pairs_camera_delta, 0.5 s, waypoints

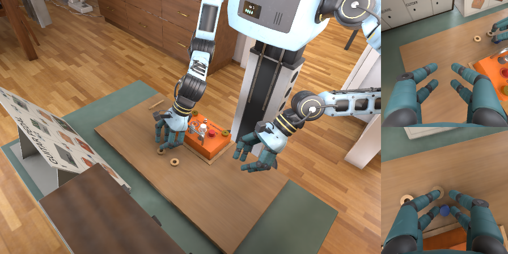R -86 51 819, -42 75 51, -51 -66 55, 15, tips 18 -16 131, 19 16 131, -19 18 132, -19 -17 132. L 153 98 684, -63 69 35, -38 -67 64, 24, tips 19 20 131, 19 -21 131, -19 -20 131, -19 20 131. Base. Camera 665, 5 -71 -71

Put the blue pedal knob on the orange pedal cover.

R: position x=+4 y=-40 z=-39 rotation rx=+0.1 ry=-0.7 rz=-0.7 grip=+1 thumb thumb_x=+0 thumb_y=+0 thumb_z=+0 index index_x=+0 index_y=+0 index_z=+0 middle middle_x=+0 middle_y=-3 middle_z=-1 ring ring_x=+0 ring_y=+4 ring_z=-1 | L: position x=+0 y=+0 z=+0 index index_x=+0 index_y=+0 index_z=+0 middle middle_x=+0 middle_y=+0 middle_z=+0 ring ring_x=+0 ring_y=+0 ring_z=+0 | base forward=+0 left=+0 turn_left=+0.0
